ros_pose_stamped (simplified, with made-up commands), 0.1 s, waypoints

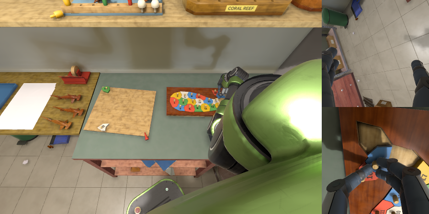R 423 -731 41, -1 0 -100, -92 40 1, 4, tips 0 -13 145, 12 11 147, -12 7 146. L 189 525 3, 59 14 -80, -72 -36 -60, 126, tips 0 75 145, 12 -74 147, -12 -74 147. Base. Head -32 56. Camera 92 -39 819, 47 -30 -83, -53 -85 0
right_pose: {position: {x: 0.4234, y: -0.7310, z: 0.0407}, orientation: {x: 0.548, y: -0.836, z: -0.002, w: 0.002}}
right_gripper: {position: 0.0043}
right_thumb: {thumb_x: 0.0000, thumb_y: -0.0128, thumb_z: 0.1452}
right_index: {index_x: 0.0115, index_y: 0.0106, index_z: 0.1474}
right_middle: {middle_x: -0.0115, middle_y: 0.0067, middle_z: 0.1456}
left_pose: {position: {x: 0.1886, y: 0.5253, z: 0.0025}, orientation: {x: -0.793, y: 0.518, z: -0.221, w: 0.231}}
left_gripper: {position: 0.1261}
left_thumb: {thumb_x: 0.0000, thumb_y: 0.0752, thumb_z: 0.1454}
left_index: {index_x: 0.0115, index_y: -0.0741, index_z: 0.1465}
left_middle: {middle_x: -0.0115, middle_y: -0.0741, middle_z: 0.1465}
base: {forward: 0.0000, left: 0.0000, turn_left: 0.000}
head: {pan: -0.557, tilt: 0.977}

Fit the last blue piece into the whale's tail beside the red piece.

right_pose: {position: {x: 0.4235, y: -0.7310, z: 0.0403}, orientation: {x: 0.548, y: -0.837, z: -0.004, w: 0.004}}
right_gripper: {position: 0.0014}
right_thumb: {thumb_x: 0.0000, thumb_y: -0.0114, thumb_z: 0.1441}
right_index: {index_x: 0.0115, index_y: 0.0073, index_z: 0.1463}
right_middle: {middle_x: -0.0115, middle_y: 0.0068, middle_z: 0.1455}
left_pose: {position: {x: 0.1886, y: 0.5260, z: 0.0020}, orientation: {x: -0.793, y: 0.519, z: -0.221, w: 0.230}}
base: {forward: 0.0002, left: 0.0003, turn_left: 0.000}
head: {pan: -0.553, tilt: 0.976}
